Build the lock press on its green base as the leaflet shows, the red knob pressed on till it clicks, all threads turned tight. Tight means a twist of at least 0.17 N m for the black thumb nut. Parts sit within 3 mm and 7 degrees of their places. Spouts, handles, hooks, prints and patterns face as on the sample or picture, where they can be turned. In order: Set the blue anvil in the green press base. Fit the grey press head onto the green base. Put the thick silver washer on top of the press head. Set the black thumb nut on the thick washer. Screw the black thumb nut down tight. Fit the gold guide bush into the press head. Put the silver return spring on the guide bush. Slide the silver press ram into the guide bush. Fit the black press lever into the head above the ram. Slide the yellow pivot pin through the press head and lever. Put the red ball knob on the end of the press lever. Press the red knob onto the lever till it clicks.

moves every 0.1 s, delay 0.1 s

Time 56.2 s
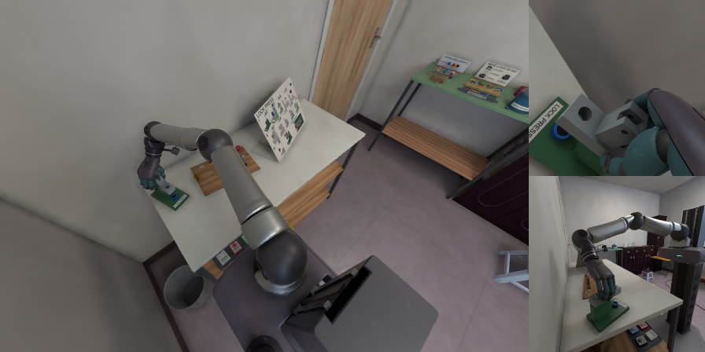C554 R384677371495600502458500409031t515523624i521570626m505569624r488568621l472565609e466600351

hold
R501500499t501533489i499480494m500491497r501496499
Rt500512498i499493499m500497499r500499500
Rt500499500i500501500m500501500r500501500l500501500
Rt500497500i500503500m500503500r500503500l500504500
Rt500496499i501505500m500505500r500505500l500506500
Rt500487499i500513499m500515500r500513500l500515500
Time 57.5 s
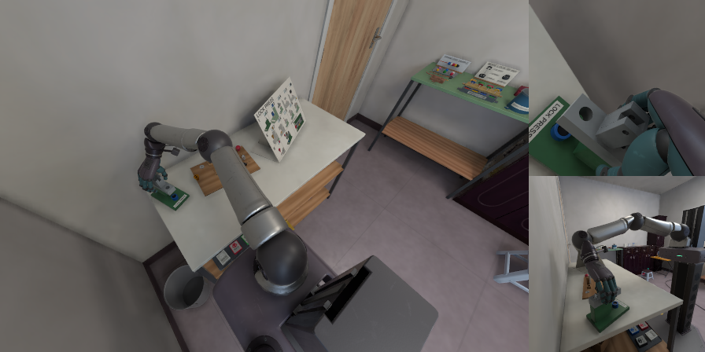C554 R384678371495600502458500409054t515512624i521581625m504581625r488582621l472584609e465601351

R502493500
R502485500t500501500
R502473500
R501465499
R501460499
R501460500
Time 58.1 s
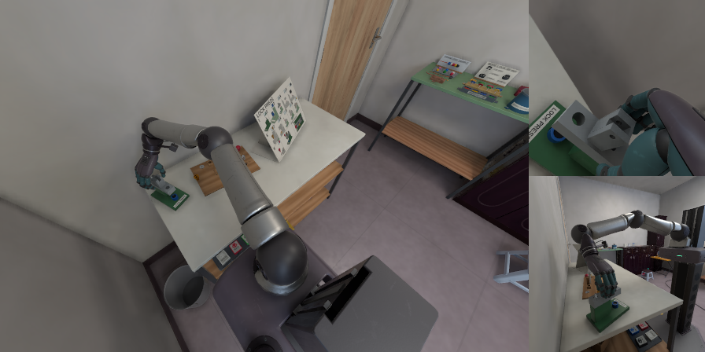C554 R384669371495600502458500409053t515513624i521581625m504581625r488582621l472584609e467595350

R502467500
R501476500
R501487499
hold
hold
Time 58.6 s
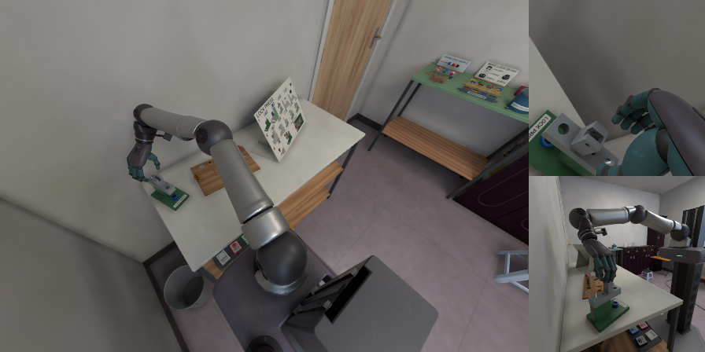C554 R384658372495600502458500409053t515513624i521581625m504581625r488582621l472584609e467591349

hold
Rt500499500i500502500
Rt500494501i499508501m500490497r500494499l501498500
Rt500485501i497516501m500471480r500474488l503482498
Rt500479500i495521499m501466462r501462468l506461483
Rt500481498i495516497m502476457r502466455l506458461
Rm502490470r502484459l504475455
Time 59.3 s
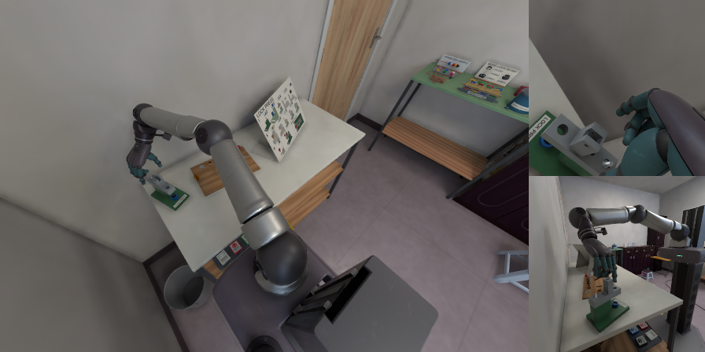C554 R384658371495600502458500409067t515492624i517602625m505546589r489543591l478545592e467591349

Rr501496476l501495470
Rm500499495l500501487
Rr500501497
R502498500t500505502i500491502l500500497
R504492502500502500500t500512502i500482502e505500503
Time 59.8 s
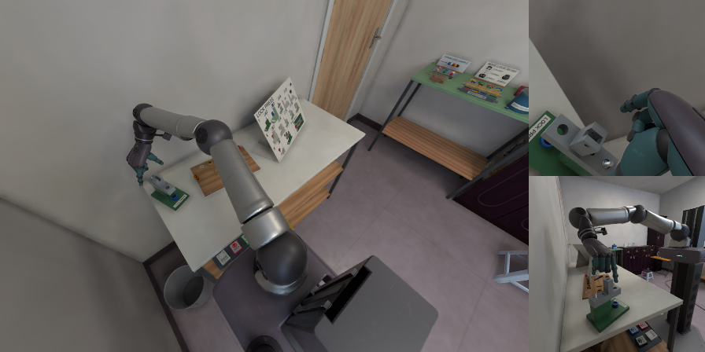C554 R384658371495600502458500409070t515488623i515603624m506543574r490540566l479539561e467591349

R507485506500506500500t500512501e509493504
R512485513500512500500t500512500i500488500e518488506
R516490520499518500500t500507500i500490500
R520499525499522500500i500489500
R522506526499523500500t500503498i500489500
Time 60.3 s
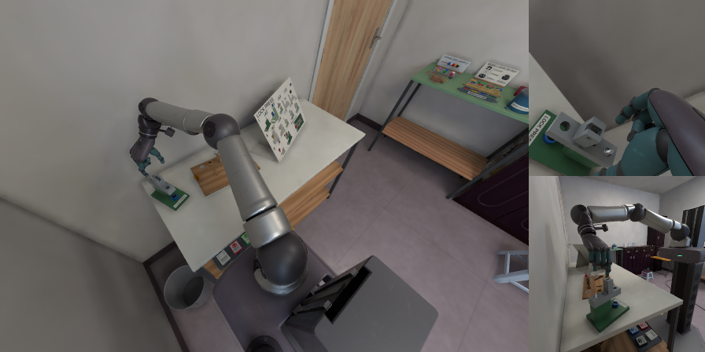C554 R389654378496600502442499418043t515504625i515580626m506543574r490540566l478539559e475587351

R522510526499523500500t500508499i500495499
R522513526499523499500t500510500i500494500
R521515526499524500500t500511500
R521517526499524500500t500511500
R521519526499523500500t500504500i500495499
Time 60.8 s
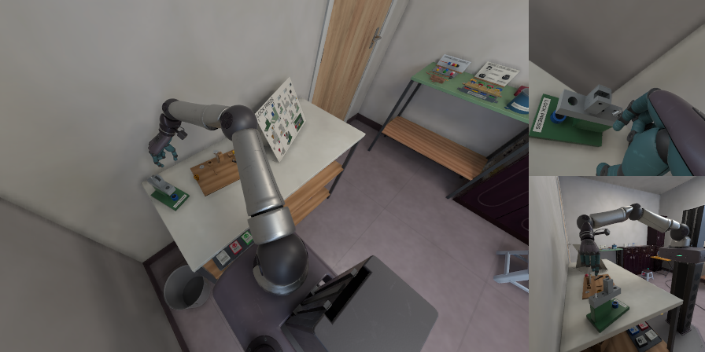C554 R398660389497600502417499444026t515517624i515572626m506543574r490540566l478539559e487583354

R521520526499523500500t501516497i502482495m500500498r500500498l501500498
R521522525499523500500t500502500i500497500m500501500r500500499l501500500
R521523525500524500500t501514497i501490497m500500499r500500498l501500499
R521524525500523500500t499496501i498511502m500500501r500500501l500500501
R521525526500523500500i499508501m500500501
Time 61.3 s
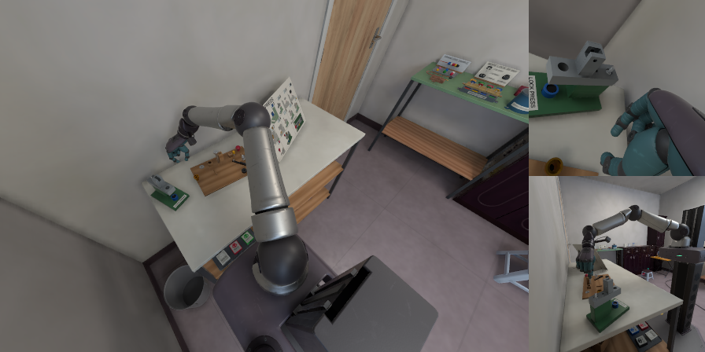C554 R407670400498600501403498476009t516529623i516562623m506543573r490540565l479539559e494583356

R521527526499523501500
R521530526499523501500
R521533525499523501500
R519535523500521500500
R514532516500516500500
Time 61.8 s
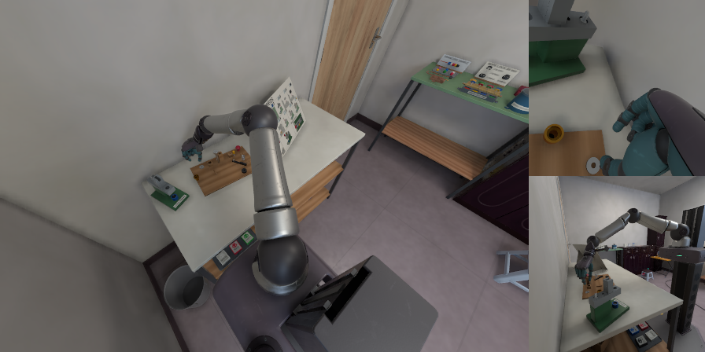C554 R416683411497600500401497510020t515522624i515571625m506544574r490540566l479539559e498587358

R509526510500510500500
R505515504
hold
R501501500
hold
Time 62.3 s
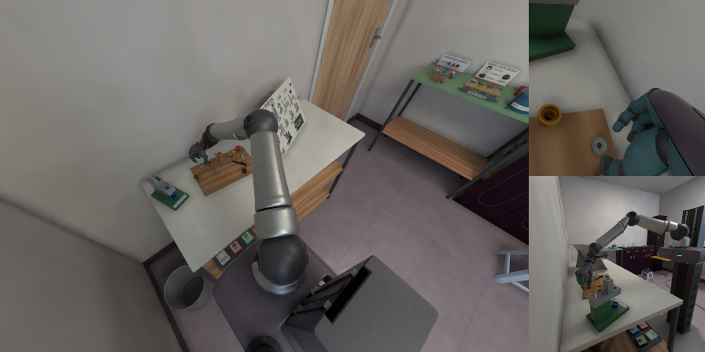C554 R418691414497600500402497519020t514522624i515571625m506544574r490540566l479539559e499591360

hold
hold
hold
R500499499
R499499499
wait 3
R500506498
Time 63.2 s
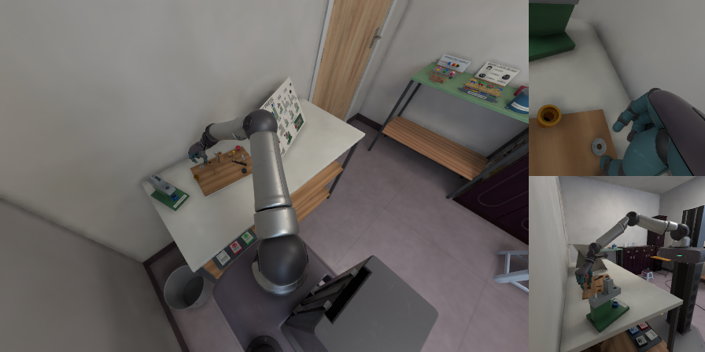C554 R418691414497600500402497519020t514522624i515571625m506544574r490540566l479539559e498591360

R500513498
R500517498500501500500
R500516498
R500511499
hold
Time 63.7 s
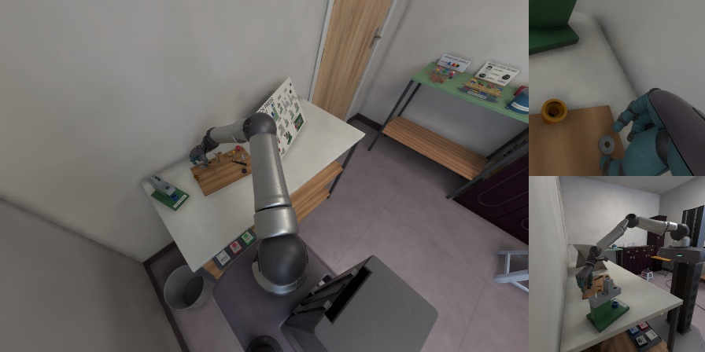C554 R417697414497600500402497519020t515522624i515571625m506544574r490540566l479539559e498595361

hold
hold
R501501499
R501500499
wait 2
Rt500505500i500496500
hold
Rt500505500
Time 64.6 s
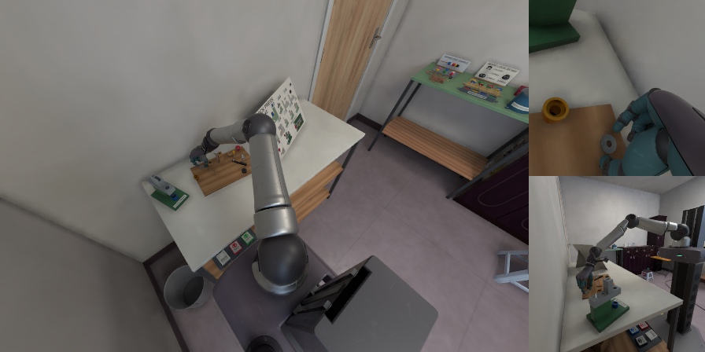C554 R417697414498600500402498519018t515523624i515569625m506544574r490540566l479539559e498595361

Rt500505500i500496500
Rt500505500i500496500
Rt500505500i500496500
Rt500505500i500496500
Rt500506500i500496500
Ri500496500
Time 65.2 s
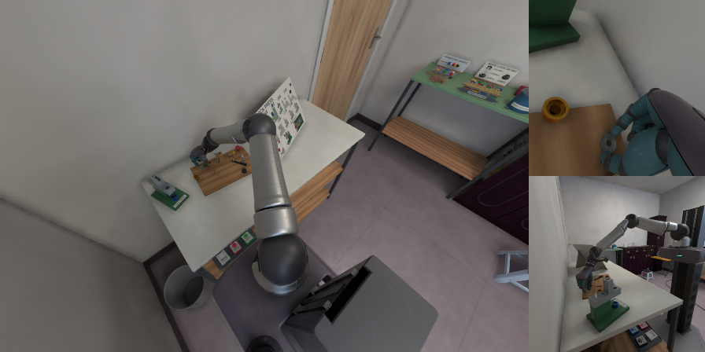C554 R417697414498600500402498519011t515528625i516563625m506544574r490540566l479539559e498595361

Rt500507499i500495500
Rt500507499i500495500
Rt500510497i501493498
Rt501510497i502492497m500500498r500500498l500500499
Rt501509497i501492497m500500497r500500497l500500498
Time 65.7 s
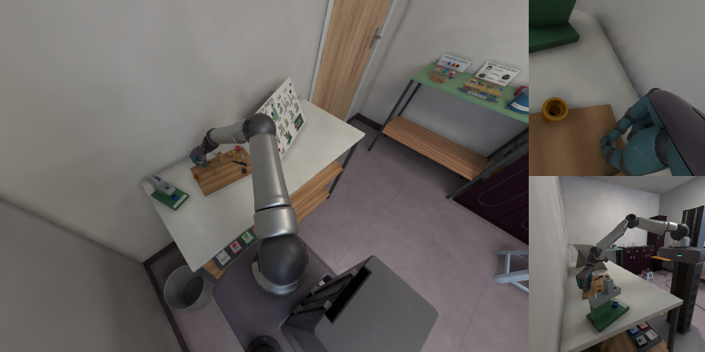C554 R417697414498600500402498519000t515536624i516556625m506544574r490540566l479539559e498595361

R500498499t501510497i501491497l500500497
R501494499t501511497i501490497m500500497r500501498
R501488499t502512496i502489496r500501498l501501498
R501483499t501513496i502488495m500500497r500501498l501501498
R500485499t501511497i502489496m500500497r500500497l501501498
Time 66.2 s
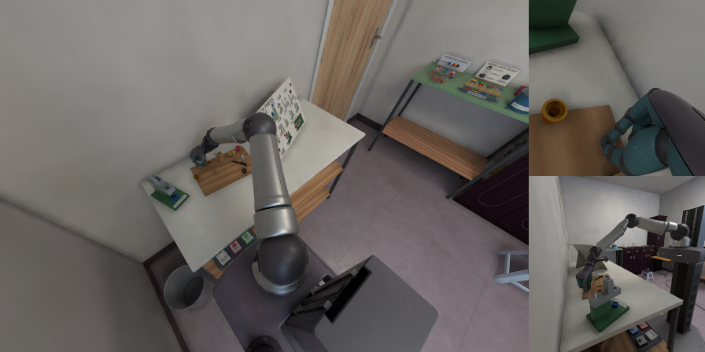C554 R418695414498600500402498519000t515537624i516556625m506544570r490541562l478540556e498594360

R500490499t501510497i501491497m500500497r500500497l500500498
Rt501509497m500500497l500500498
Rt501508497i501493497m500500497r500501497l500501498
Rt501507498i501494498m500500497l500501498
Rt501506498i501495498m500501498
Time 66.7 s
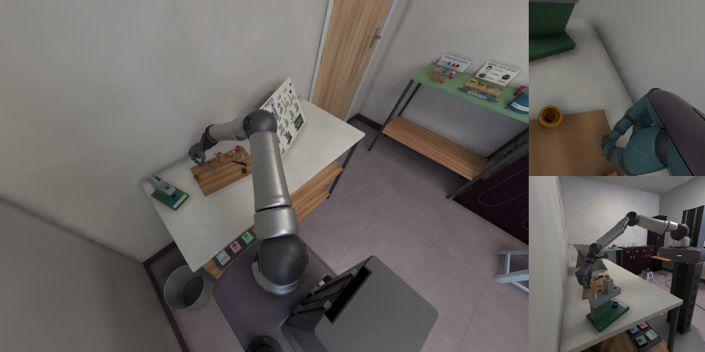C554 R417691414497600500402497519000t515537624i516556625m506544565r490542558l479541553e498591360

R498496497i501494498
R494490493500499500500
R485481485501498500500
R475473476501496500500
R465468467500495500500t501507498r499501499
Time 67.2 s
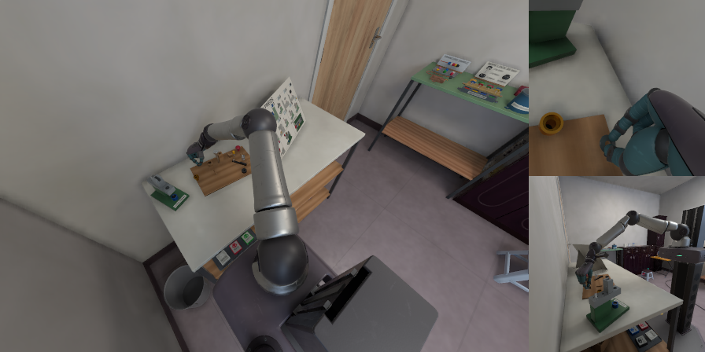C554 R414688411497600501402497518000t515537624i516556625m506545564r490542557l478541552e496587358

R459466462500495500500i501493498m500500499
R455467458500495500500
R454468457500495500500
R454470457500494500500
R453471457499494500500t501506498i501495498
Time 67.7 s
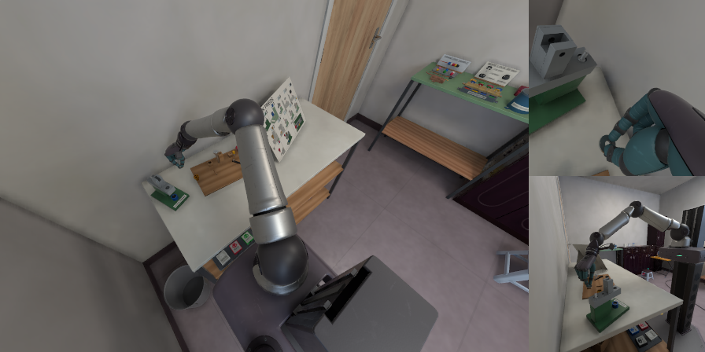C554 R398675397498600501401498511000t515537624i516556625m506545563r489543557l478541552e487578352

R455475458499494500500m500500501
R459481462500495500500t501505498r500500501
R467489469500496500500m500499501
R477498478t501507498i501494498
R487503486500498501500t501508498i501493498r500500499
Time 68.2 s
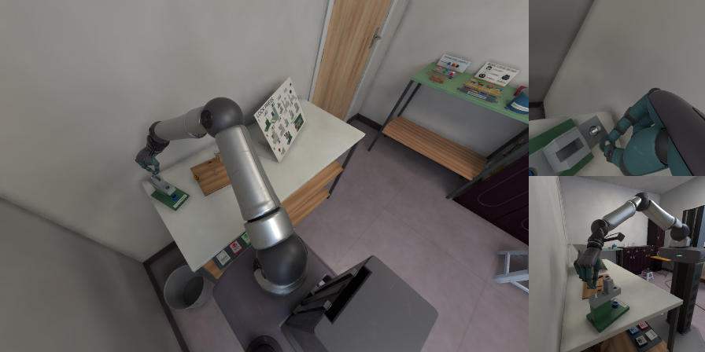C554 R379666380498600500400498503000t515536624i516556625m506545564r490543557l478541552e475573344

Rt501509497i501492497m500500499
R499501498
Rt501508498i501492497m500501499r500501499
Rl500501499
hold
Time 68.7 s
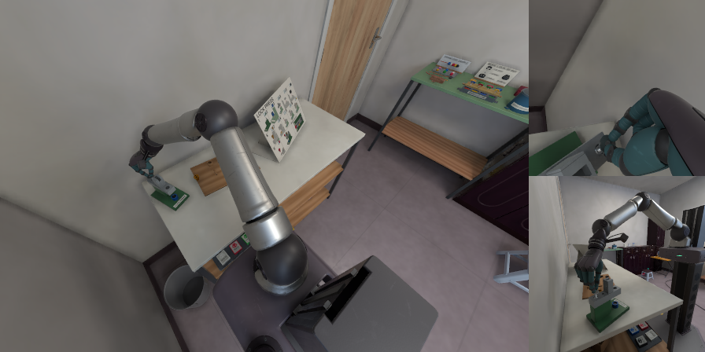C554 R375667377497600500400497501000t515537624i516556625m506545563r490543556l478541551e473574343

Ri501493498
Rt501507498i501494498
R502499500t501506498
Rt501505498i501495498r500500501l501499501
R502499500m500499501r500499501
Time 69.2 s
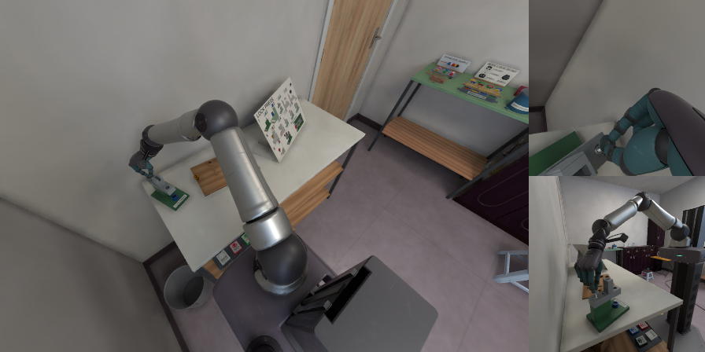C554 R375667377497600500400497501000t515537624i516556625m506545563r490543556l478542551e473574344

Ri500496499m500499502l501499502
Rt501506498i501495498r500499501
Rt501507498i501493498m500501500
Rm500501499r500501499l500500499
R502501500t501508498l500501499
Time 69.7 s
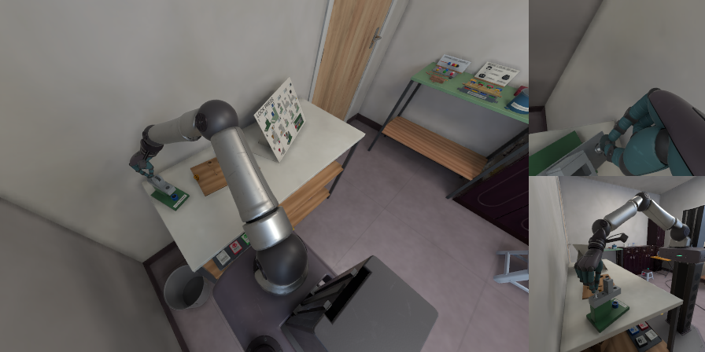C554 R375667377497600500400497501000t515537624i516556625m507545565r490542558l479541553e473574344

R502503501i501493497m500500499r500501498
R502504501t501507498m500500499
R501504501t501506498i501494498
R501503500t501506498
R501502500
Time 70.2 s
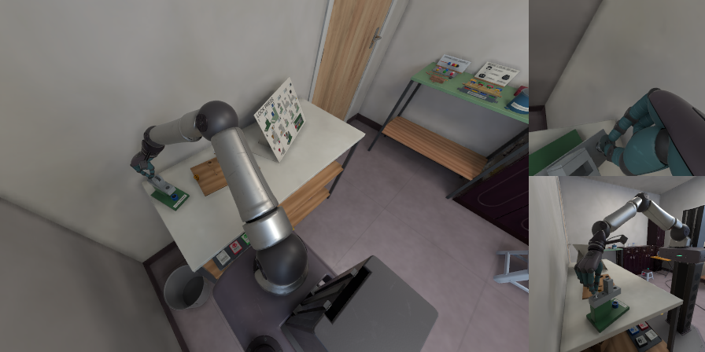C554 R375668377497600500400497501000t515537624i516556625m507545563r490543556l478542551e473574344

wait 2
Rm500500501r500500501
Rt501505498i501495498l501499501
Rm500499501r500499501
R501500499
R501501499t501507498i501493498
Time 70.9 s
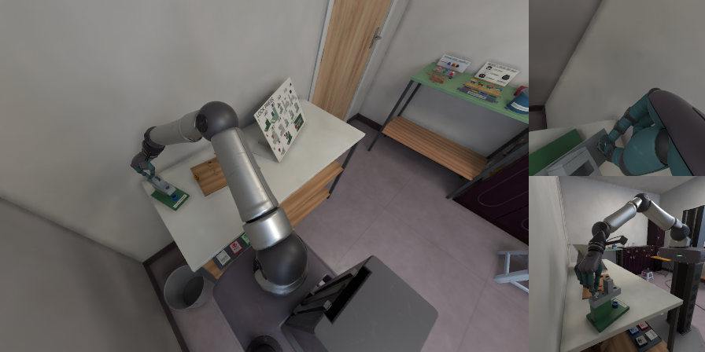C554 R375669377497600500400497501000t515537624i517556625m507545564r490542557l479541552e473575344

R501503499t501509497i501492497r500500499l500501499
Rt501510497i501491497m500501499r500501499
hold
R501500500t501509497r500501499
Rm500500499
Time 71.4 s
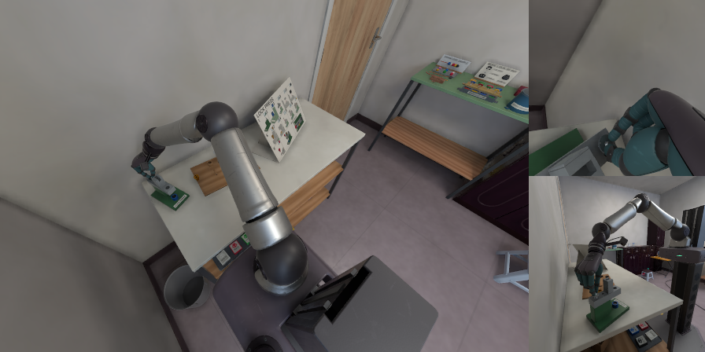C554 R375670377497600500400497501000t515537624i517556625m507545564r490543557l478542551e473575345

Ri501492497
Rt501508498
R501501500t501506498i500495498m500500502r500499502l500499501
R501503499t501502500i500499500m500499503r500499503l501498503
R501504499t500499500i499503500m500499510r500498508l501498507
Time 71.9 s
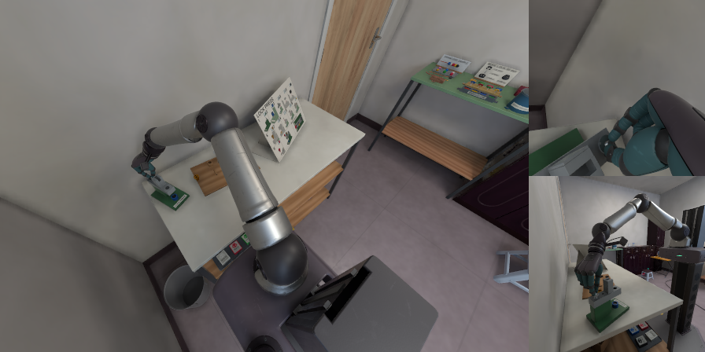C554 R375670377497600500400497501000t515536624i516556625m507545564r490543557l478541552e473576345

R501504499m500499506r500498507l500499504
Rt500498500
R501501500m499500502r500499503l500500502
hold
Rm500500502
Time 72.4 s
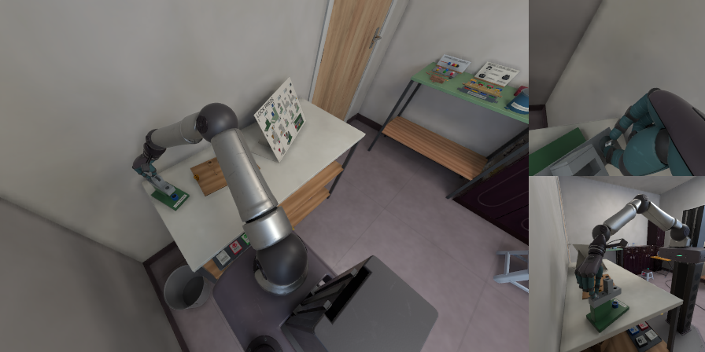C554 R375672377497600500400497501002t515534624i516558625m507544571r490540565l478540557e473576345

Rt500501500m500500502l500500501
Rt500493500i499507500
Rt500489500i499511500
hold
hold
hold
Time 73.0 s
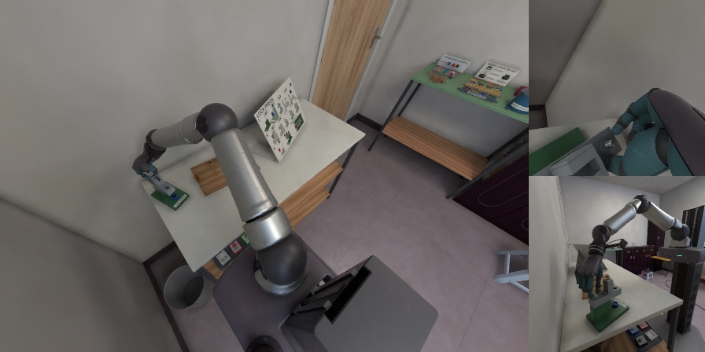C554 R375672377497600500400497501017t515525624i515569625m506544574r490540566l478540559e473577345

hold
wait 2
R501494499
R501488499
R501480499
R502476500
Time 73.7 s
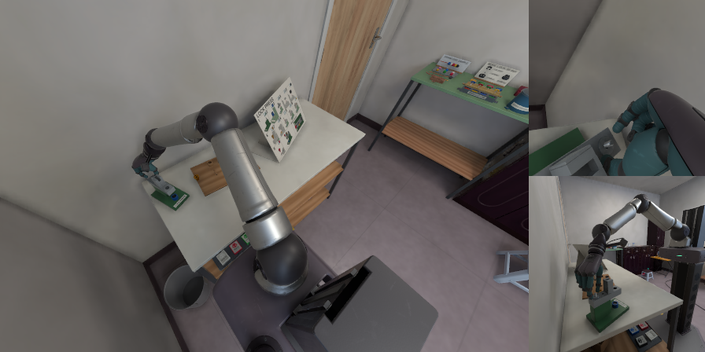C554 R375670377497600500400497501018t515524624i515570625m506544574r490540566l478540559e473576345

R502476500
R502481500
R501489500
hold
hold
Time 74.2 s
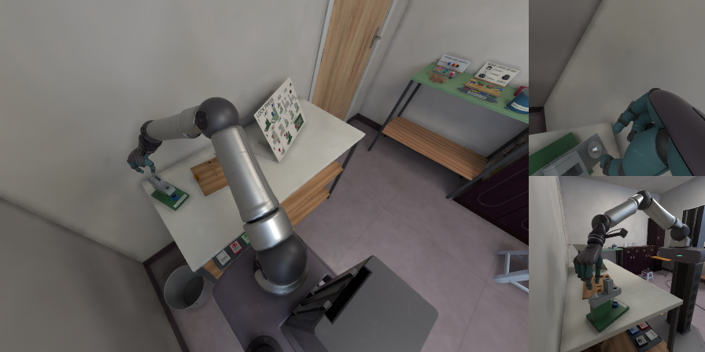C554 R375662377497600500400497501018t515524624i515570625m506544574r490540566l478540559e474571343

R501499499
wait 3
Rt500499501i500502501m500500501
Rt500492502i500511502m499501512
Rt500479502i503522502m499513534
Rt501470499i506529499m498543547
Rt501473497i506523498m500557538
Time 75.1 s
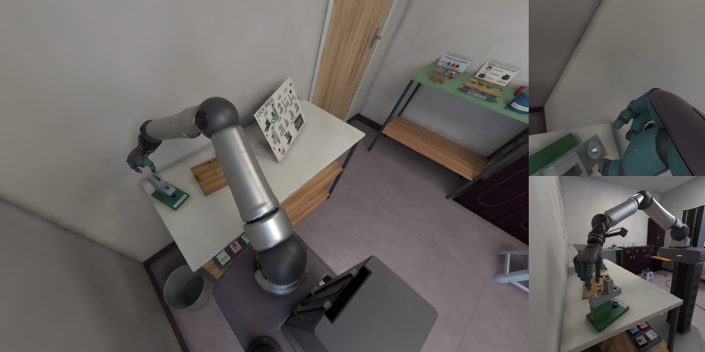C554 R375662377497600500400497501042t514510627i517586628m505548598r490540566l478540559e474571342

Ri506515497m501544517
Rm502525502
Rt500497499m501511499
hold
Rt500506501i500496501m500496500
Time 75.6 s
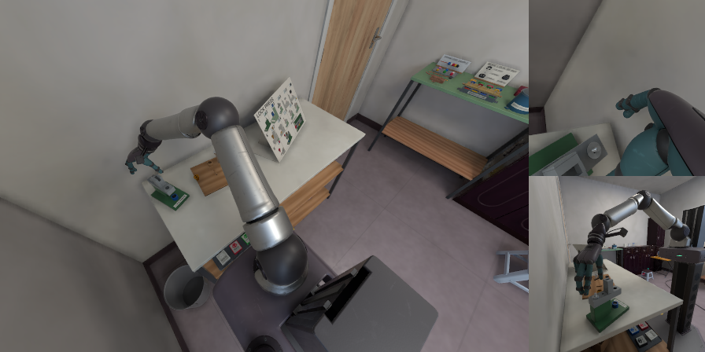C554 R375662377497600500400497501096t515488623i524606624m506605625r490540566l478540559e474571342

R505494501t500516501i500488501m500488500
R510487503500501500500t500516501i500487501m500488500
R525485507t500512500i500488500m500488500
R541489511t500513500i500489500m500488500
R556497516500501499500t500514500i500489500m500488500
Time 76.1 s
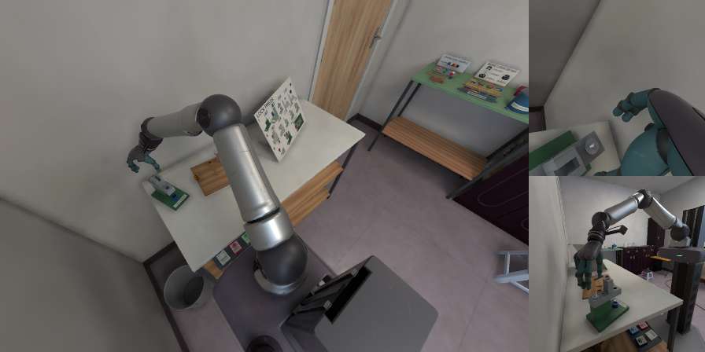C554 R380658379497600500400497502070t515505624i523590626m506591625r490540566l478540559e480567342

R562504518500502499500t500514500i500489500m500488500
R564510518t500504500i500489500m500488500
R564514518500502500500t500502500i500495500m500495500
R564516518t500502500i500495500m500496500
R564517518500502499500
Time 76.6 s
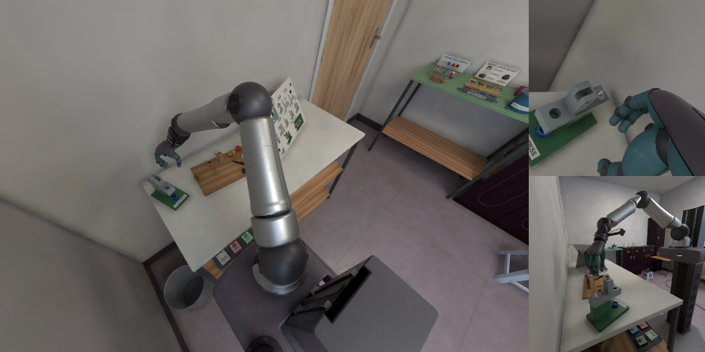C554 R404661385498600500400498504042t515518624i523576626m506575625r490540566l478540559e495564345

R563519517t500505499i500495499m500496499r500500499
R562520517t500501500i500499500m500499500r499500500
R562521517500501500500
R562522518500502500500
R562523517
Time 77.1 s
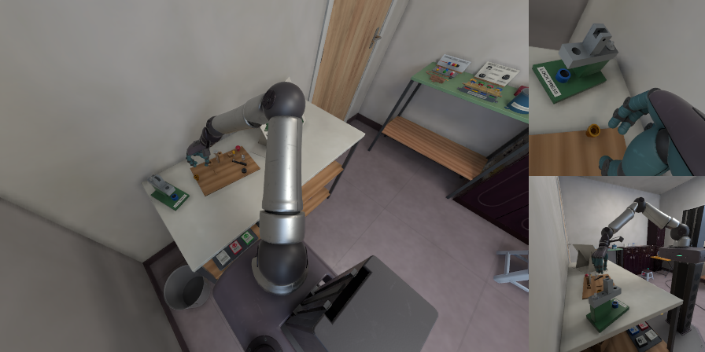C554 R431669393499600501400499506037t515521624i524573625m506572625r490540566l478540559e514566348

R562524517499502499500l501499501
R561524517
R560525517500502499500
R557525516
R553525515
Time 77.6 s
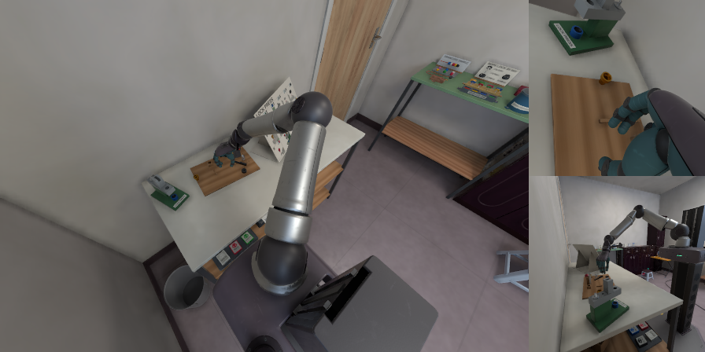C554 R460681401499600500400499509037t515521624i524573626m506573625r490540566l479539560e534575350

R542522511500501499500
R529518507
R515511503
R506505501
R502501500
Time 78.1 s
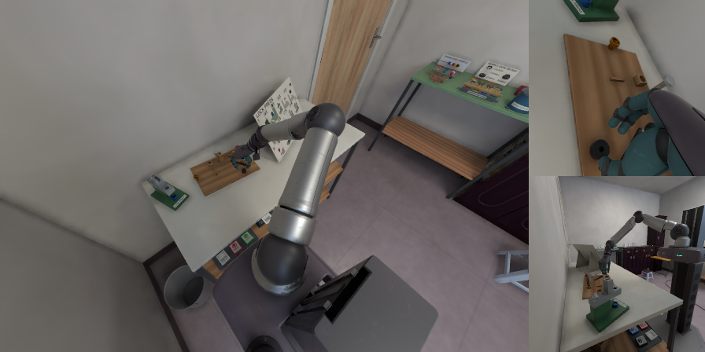C554 R474689405500600500401500511037t515521624i524573626m506573625r490540566l479539560e540581350

hold
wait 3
R499499498
R498499498
hold
hold
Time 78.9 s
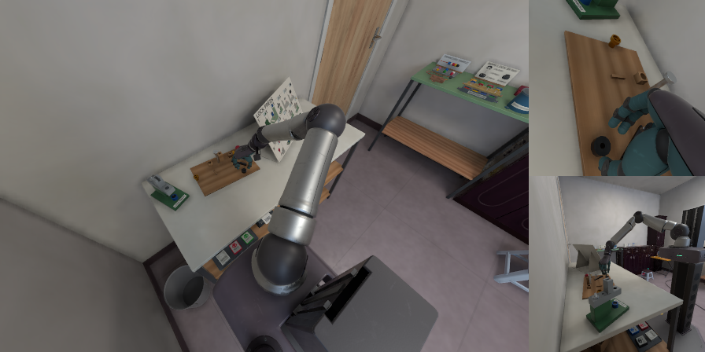C554 R474689405500600500401500511037t515521624i524573626m506573625r490540566l479539560e540581350

hold
R501507499500504500500
R501514499500508500500
R501520499500508500500
R501518499501505500500
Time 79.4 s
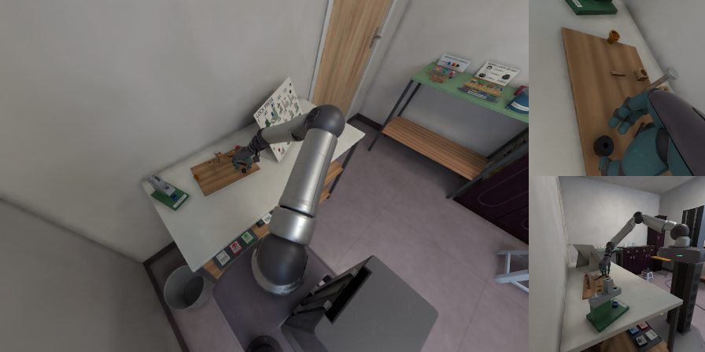C554 R474693405500600500401500517037t515521624i524573626m506573625r490540566l479539560e541583351

R501513499501502500500
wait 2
R500499499
hold
Rt500505500i500494500m500495500
hold
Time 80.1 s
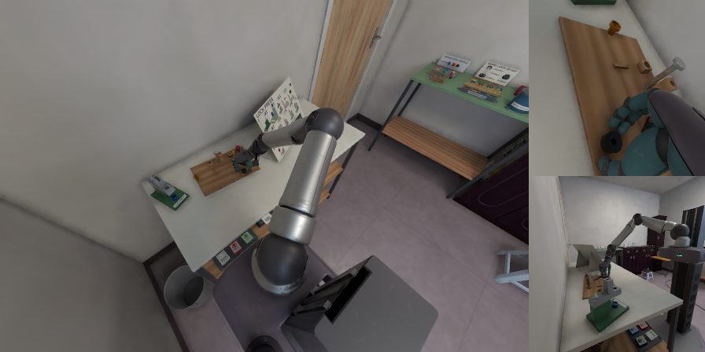C554 R475697405500600500402500519037t515521624i524573626m506573625r490540566l479539560e541585352

Rt500505500i500494500m500495500
Rt500505500i500496500m500496500
Rt500507499i500495499m500496499l500500499
Rt502523493i499487497m500489496r501501498l500500498
Rt504534486i498482494m499484493r501500497l501500497
